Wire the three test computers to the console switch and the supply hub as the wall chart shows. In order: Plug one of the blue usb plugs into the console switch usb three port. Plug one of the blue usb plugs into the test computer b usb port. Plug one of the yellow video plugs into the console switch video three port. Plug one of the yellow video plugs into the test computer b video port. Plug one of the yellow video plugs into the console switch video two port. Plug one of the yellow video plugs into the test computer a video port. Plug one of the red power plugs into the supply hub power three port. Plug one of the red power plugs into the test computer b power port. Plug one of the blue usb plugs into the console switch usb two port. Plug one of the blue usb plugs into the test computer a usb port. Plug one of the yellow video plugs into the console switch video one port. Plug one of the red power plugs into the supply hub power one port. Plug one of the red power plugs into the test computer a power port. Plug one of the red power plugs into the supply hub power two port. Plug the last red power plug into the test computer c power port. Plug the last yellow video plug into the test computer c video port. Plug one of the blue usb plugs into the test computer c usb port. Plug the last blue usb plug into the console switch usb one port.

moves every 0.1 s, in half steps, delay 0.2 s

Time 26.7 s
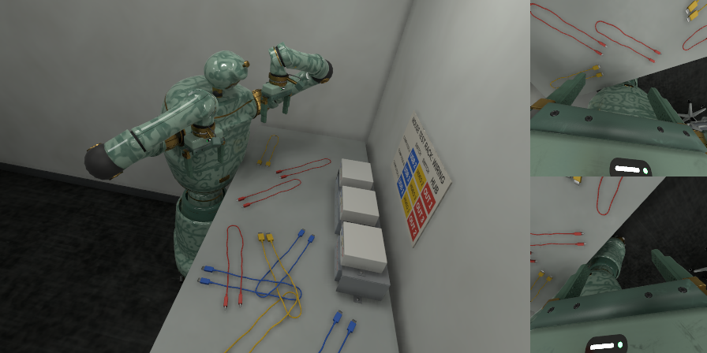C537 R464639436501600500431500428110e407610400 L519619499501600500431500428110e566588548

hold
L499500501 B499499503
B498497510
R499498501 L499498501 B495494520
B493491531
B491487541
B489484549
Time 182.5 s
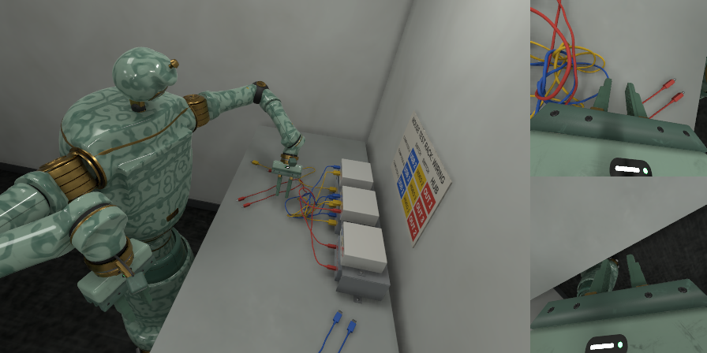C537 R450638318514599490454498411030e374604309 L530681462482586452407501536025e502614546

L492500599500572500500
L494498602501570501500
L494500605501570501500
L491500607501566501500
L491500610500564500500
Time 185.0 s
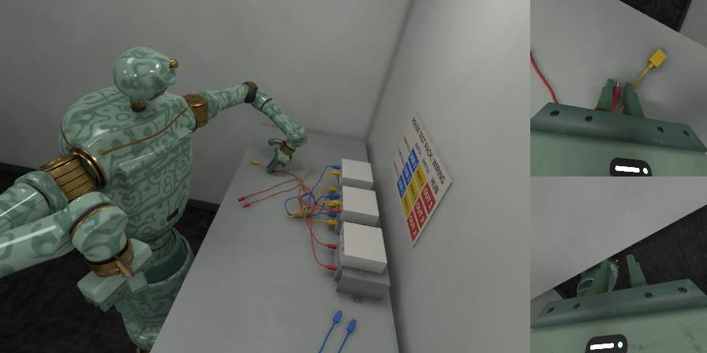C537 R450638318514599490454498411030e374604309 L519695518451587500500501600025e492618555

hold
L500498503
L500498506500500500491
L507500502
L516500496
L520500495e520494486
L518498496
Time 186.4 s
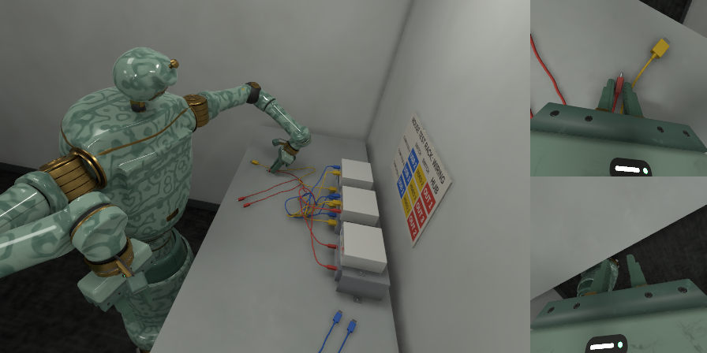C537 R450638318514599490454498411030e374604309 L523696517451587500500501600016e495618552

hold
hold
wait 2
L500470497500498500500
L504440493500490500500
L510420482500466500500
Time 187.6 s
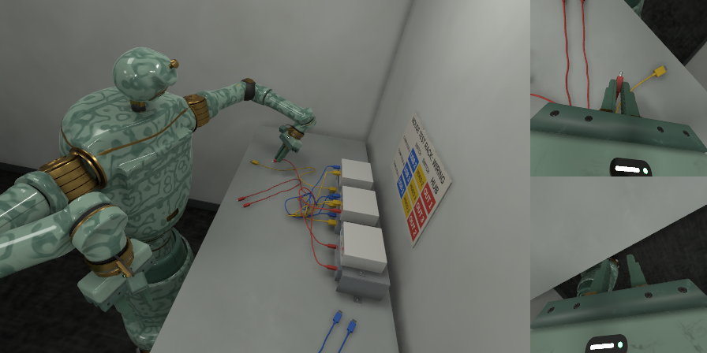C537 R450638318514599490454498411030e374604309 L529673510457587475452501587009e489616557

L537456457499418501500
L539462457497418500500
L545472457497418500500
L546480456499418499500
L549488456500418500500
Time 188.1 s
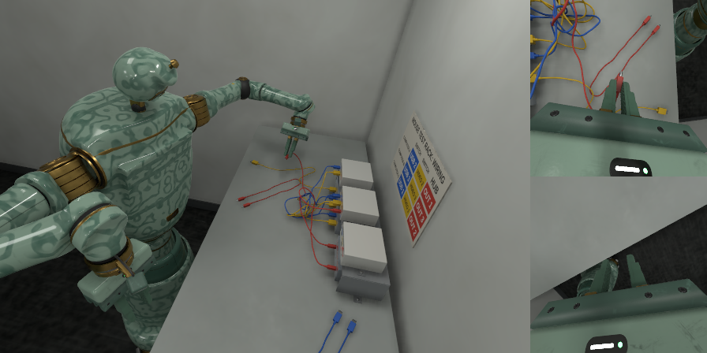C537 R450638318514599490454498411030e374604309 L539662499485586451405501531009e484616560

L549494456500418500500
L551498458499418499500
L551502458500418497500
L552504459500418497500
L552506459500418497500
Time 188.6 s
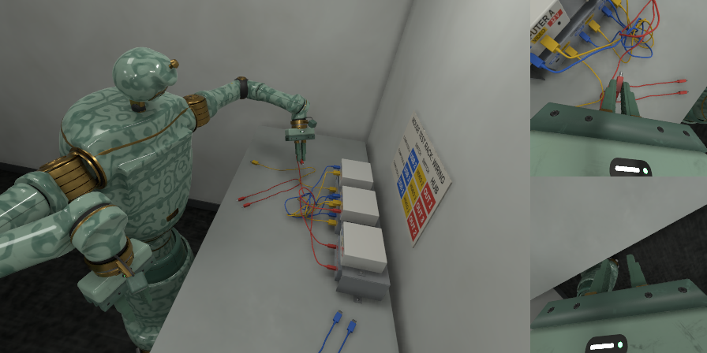C537 R450638318514599490454498411030e374604309 L552661488522585453409500458009e485616560

Re499500501 L553510458499420499500e555482462
L558516459500422497500e568478447
L569522471500424497500e573478434
L574532482501430499500e570484428
L569532495501452499500
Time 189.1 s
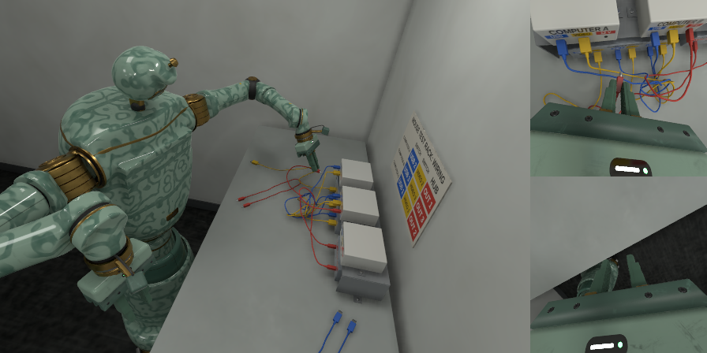C537 R450638318514599490454498411030e374605309 L567664478547585477459498409009e499612548

L556528504501478499500
L532516505
L511506503
hold
L499500501501500499500
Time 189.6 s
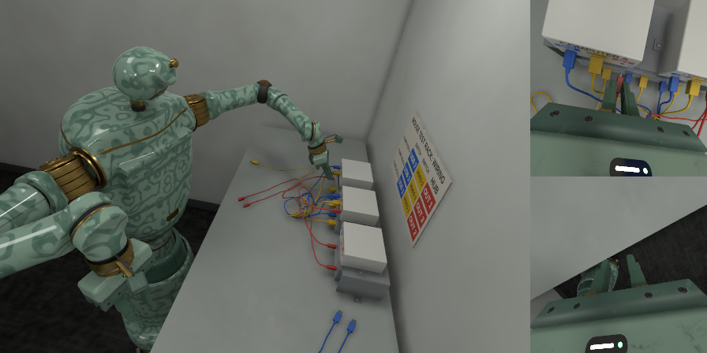C537 R450638318514599490454498411030e374604309 L580670477551585487481497402009e507611539

hold
hold
hold
L507498499
L516498499
L517500498500500503500
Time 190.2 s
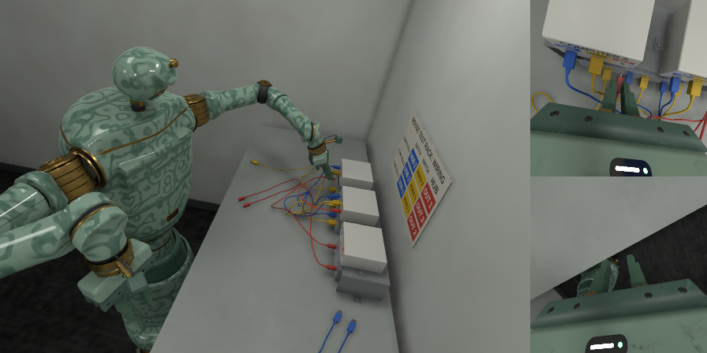C537 R450638318514599490454498411030e374604309 L580670477551585488481498402009e507611539

L514500498
L514498498500500500500
L514498498
L514500498
hold
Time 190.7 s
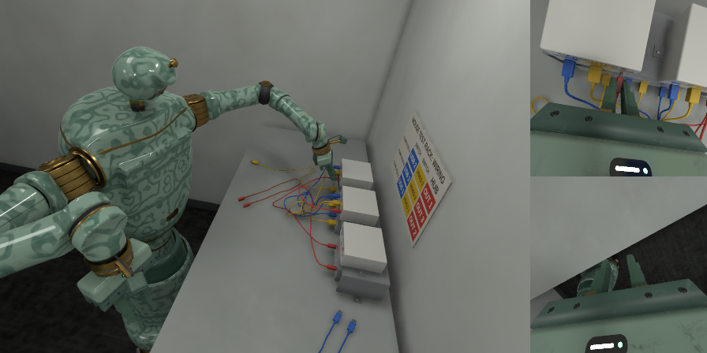C537 R450638318514599490454498411030e374604309 L584670477550586488481498402009e509611536

hold
L517500498
L526500495
L526500495
hold
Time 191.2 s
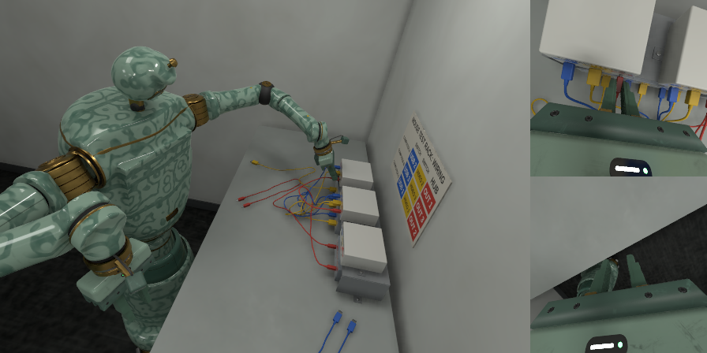C537 R449638318514599490454498411030e374604309 L585670476549586488480498402010e510611534

hold
L506500500
L496500501
L496500501
hold
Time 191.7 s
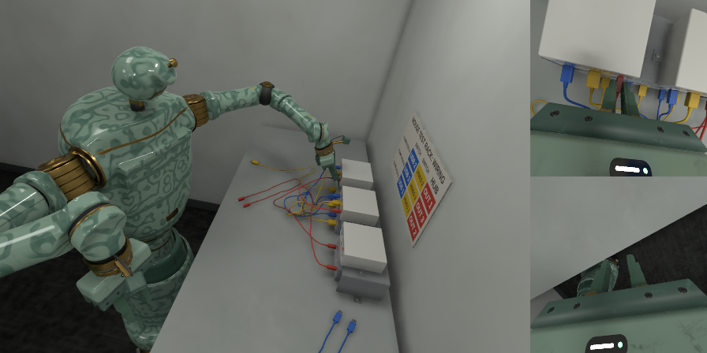C537 R450638318514599490454498411030e374604309 L585670476550586488481498402009e510611534

hold
hold
L496498501500500500513
hold
hold
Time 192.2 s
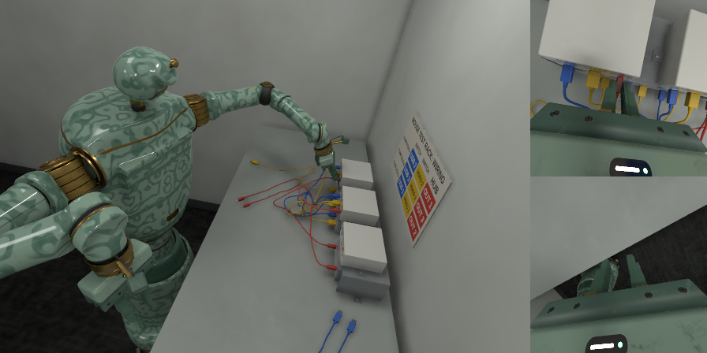C537 R450638318514599490454498411030e374604309 L585670476551585488481498402022e510611536

L500500500
hold
hold
hold
L479480504
L455462504500504500500
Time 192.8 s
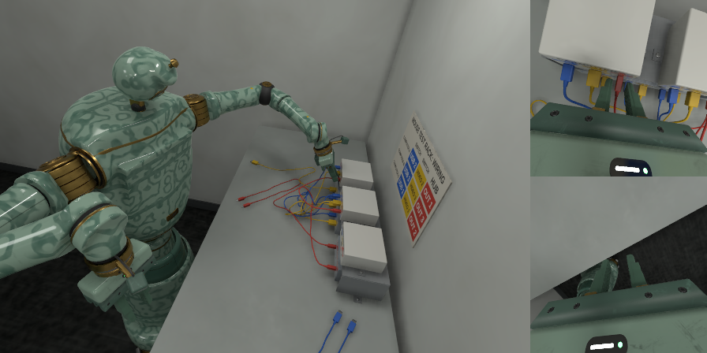C537 R450638318514599490454498411030e374604309 L585670476551585488481498402022e510611536

L428462497500522500500
L411476488500544500503
L407494480501560501500
L410508475500566503500
L414516474500570503500
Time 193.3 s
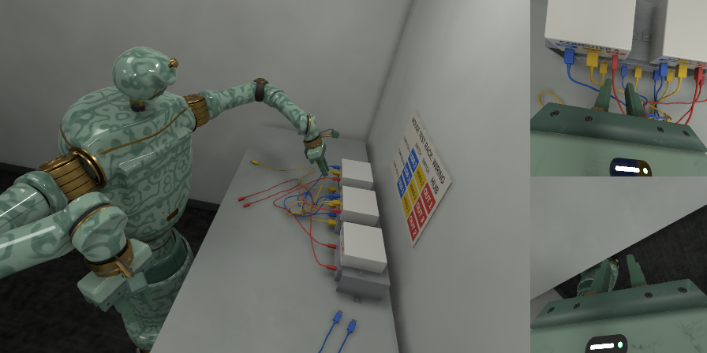C537 R450638318514599490454498411030e374604309 L569663475548585478461499408025e500611547

L417520474499574501500
L419520475500576500500
L420520477500576500500
L420520477500576503500
L421518478500576503500
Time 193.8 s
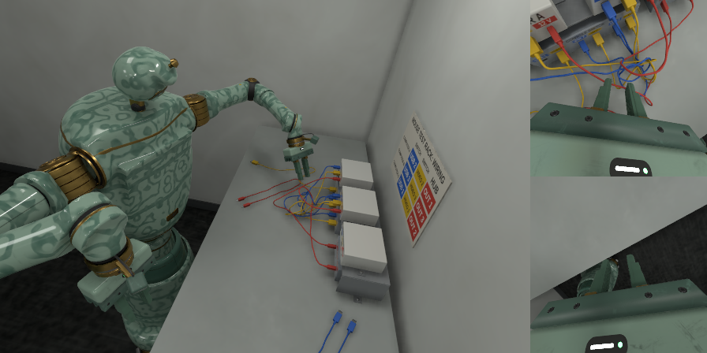C537 R450638318514599490454498411030e374604309 L547668469526585455413501450025e493615554

L421518481499576501500
L420518482500576500500
L418518484500576500500e520492486
L418520484501574501500e525492479
L420520485501572501500
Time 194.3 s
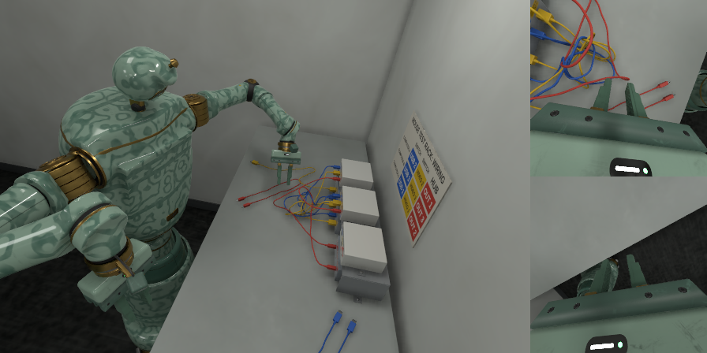C537 R450638318514599490454498411030e374605309 L527673464493586449401501516025e495615552

L414522485500572503500
L411526485499568501500
L415532486500560500500
L434538491501544501500
L456538495501528501500
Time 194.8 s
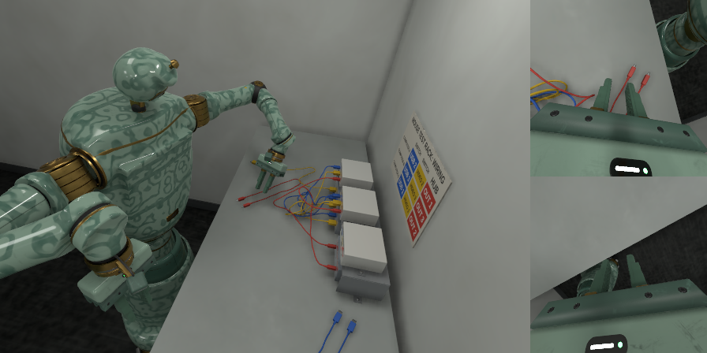C537 R450638318514599490454498411030e374605309 L505680460465586464430501572025e503615545

L479524498500512500500
L493508498
hold
hold
L500518500
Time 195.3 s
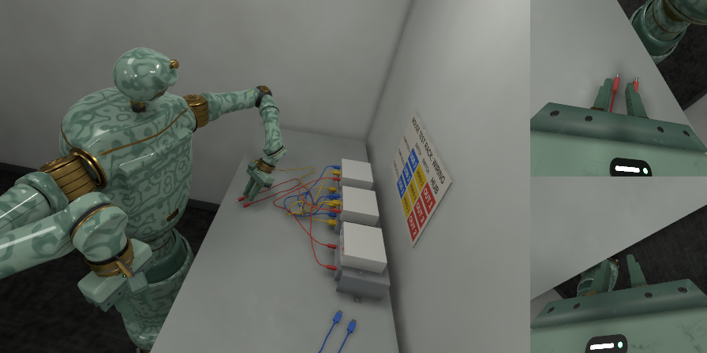C537 R450638318514599490454498411030e374605309 L497686458459586471444501583025e506617541

L500534497
L499538499
L500530500
L499520501
L499510501
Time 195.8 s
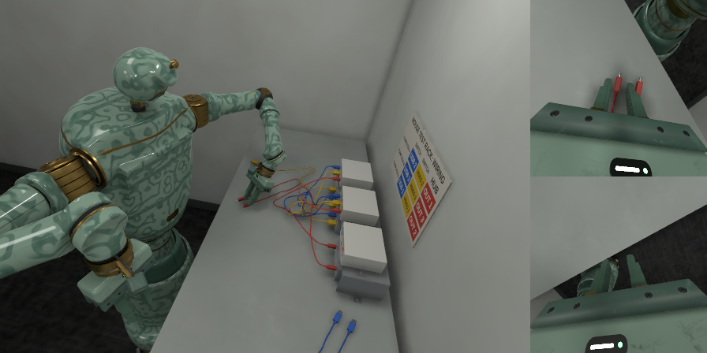C537 R450638318514599490454498411030e374605309 L497693458459586471444501583025e507620539

L500504500
hold
hold
L499500501500500500474
hold
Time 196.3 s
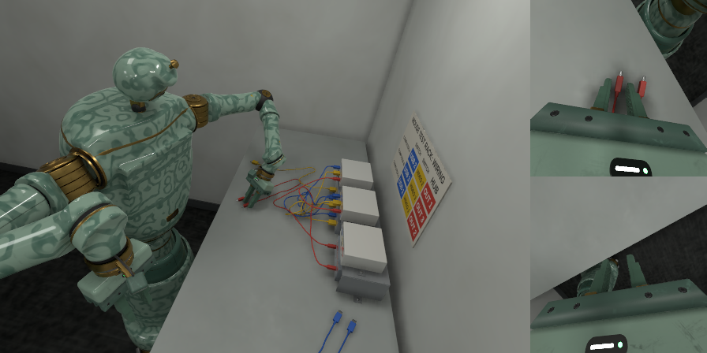C537 R450638318514599490454498411030e374605309 L497695458459586471444501583025e507620539

hold
hold
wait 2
L503470497500498500500e498484504
L509440492499492501500e494474508
L523422478499476501500
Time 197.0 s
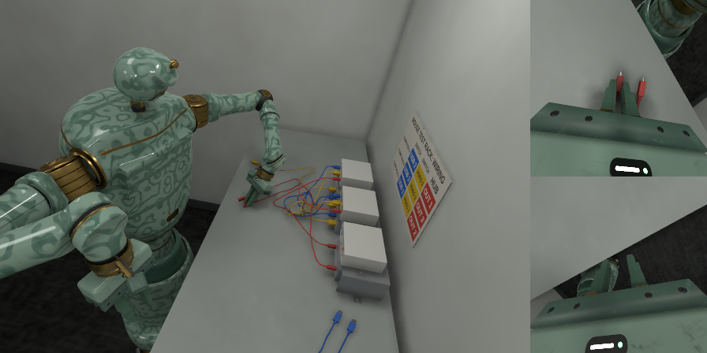C537 R450638318514599490454498411030e374605309 L497695458459586471443500582009e507619540

L541422464500460500500
L555430451500448500500
L562442444499442501500
L565458438499438501500
L568470435500434500500e521476472
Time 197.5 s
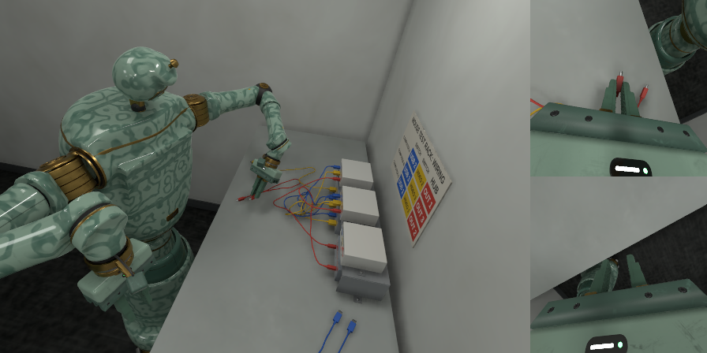C537 R450638318514599490454498411030e374605309 L507676450469586459420500561009e507613540

L567480434499430499500
L564486434499430499500
L561492434500428497500
L561498434500428497500
L560500435497428497500
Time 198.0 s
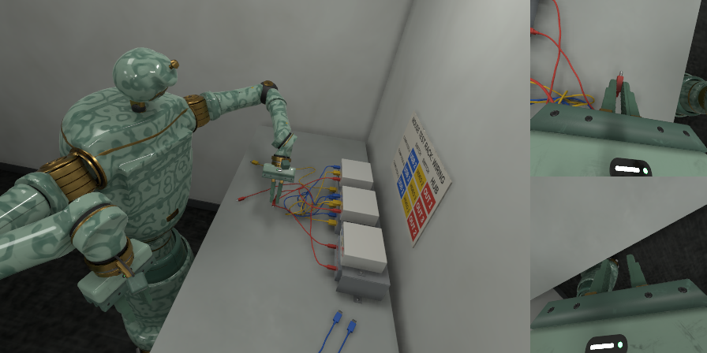C537 R450638318514599490454498411030e374605309 L524669433497586448400499504009e514607528

L561500437497428497500
L560498438500430497500
L560500438500430497500e520476393
L561504437500430497500e513478386
L561508437500432497500
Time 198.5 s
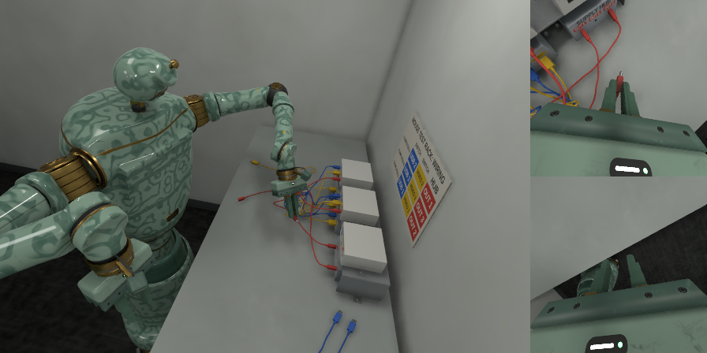C537 R450638318514599490454498411030e374605309 L540669416528586457418498443009e521601505

L561518439500436497500
L561530442499438499500
L556554455500444497500
L546574470500454497500
L533574485500474497500
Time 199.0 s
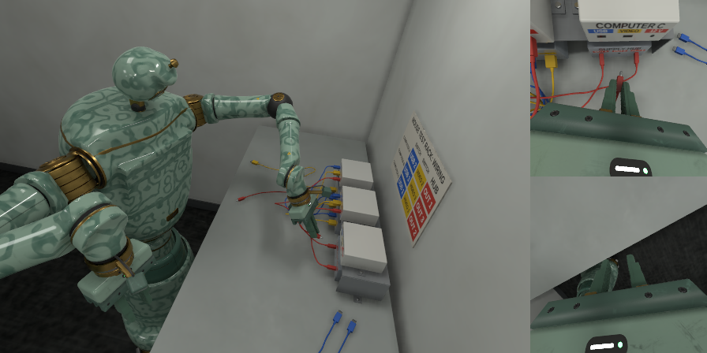C537 R450638318514599490454498411030e374604309 L556675399547586479464497407009e520604475

L520560495499490499500
L508536500
hold
L499502501
hold
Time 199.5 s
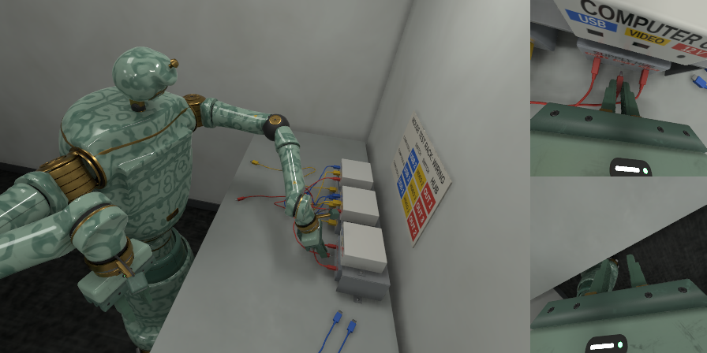C537 R450638318514599490454498411030e374604309 L563689396550586488481497402009e519614467

hold
hold
L499500501
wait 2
L506500500
L513500499501500501500
L514500498
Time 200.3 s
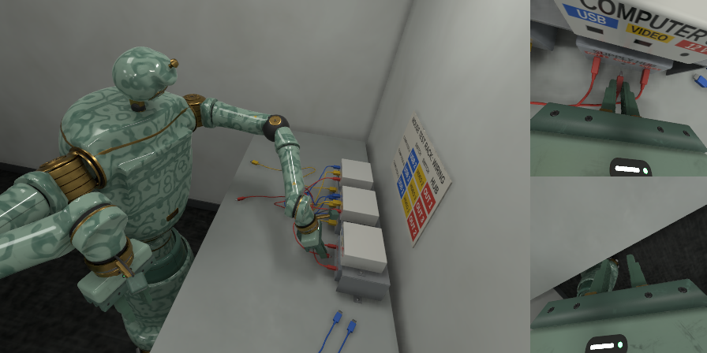C537 R450638318514599490454498411030e374604309 L563690396550586488480497402009e519614467

L511498497
L511498497
L514498498
L513500499
L508500500
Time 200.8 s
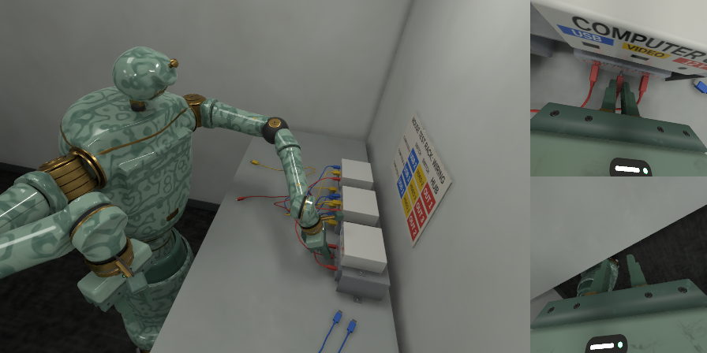C537 R450638318514599490454498411030e374604309 L566690396549586488480498402009e518616465

L507500502499500499500
hold
L508500500
L517500498
L524500496
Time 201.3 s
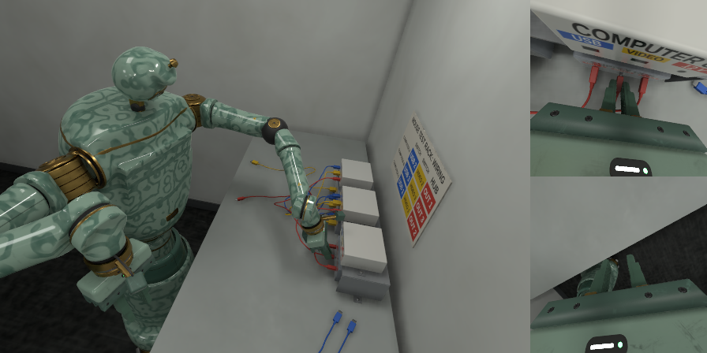C537 R450638318514599490454498411030e374604309 L567690396549586488480497402009e518616465

L523500498
hold
hold
hold
L504500502e501492501
L496500504e503486503
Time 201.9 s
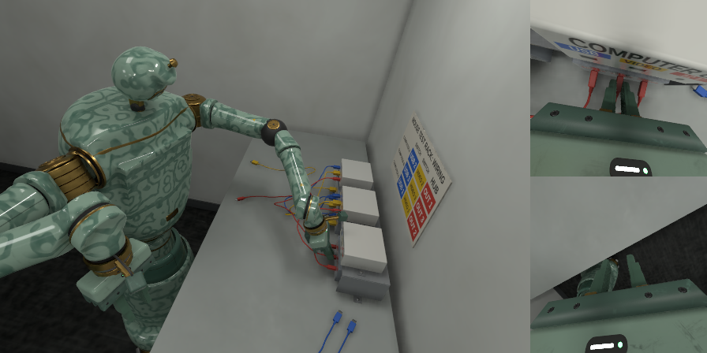C537 R450638318514599490454498411030e374604309 L568690395548587488480498402009e518617464

L493500504
hold
hold
L494500503501500501513
hold
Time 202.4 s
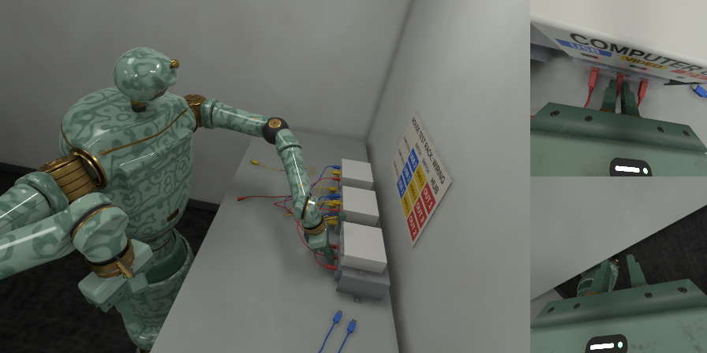C537 R450638317514599490454498411030e374605309 L568690395550586487480497402009e518615465

hold
hold
hold
hold
hold
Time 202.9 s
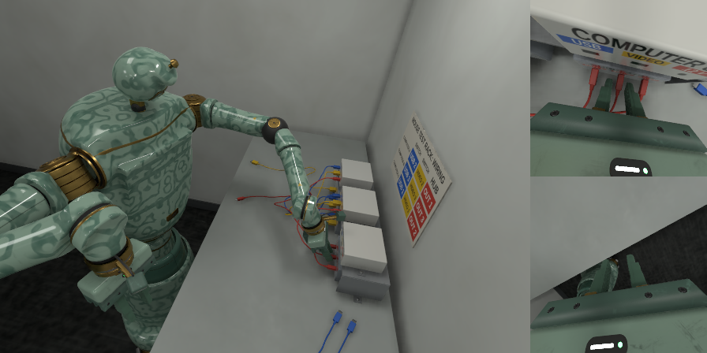C537 R450638318514599490454498411030e374605309 L568690396549586488480498402022e518615465

hold
hold
L500498500
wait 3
L481478507500502500500
L461460517500506500500
L444456534500524500500
L432468551500542500503
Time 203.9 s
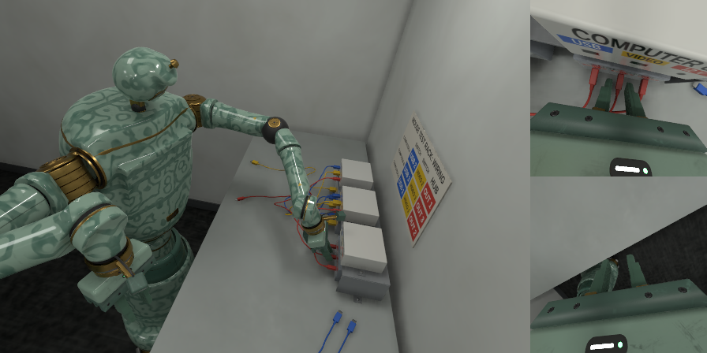C537 R450638317514599490454498411030e374605309 L565687396549586487479498402022e519611468

L428480560501554501500
L429492562501562501500
L432498559501568501500
L433500560501570501500e494502607
L435502559501570501500e487500600
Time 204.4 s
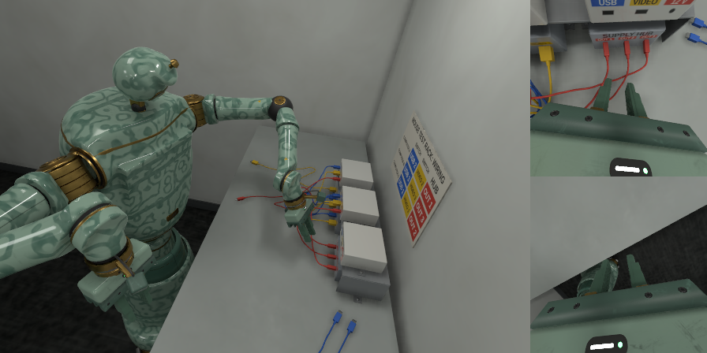C537 R450638318514599490454498411030e374605309 L548681410540586468440498420025e522606496

L436502558501572501500e482502591
L435500556501574501500e478502584
L433500558500574503500e474502580
L435500559500574503500
L435500559499574501500
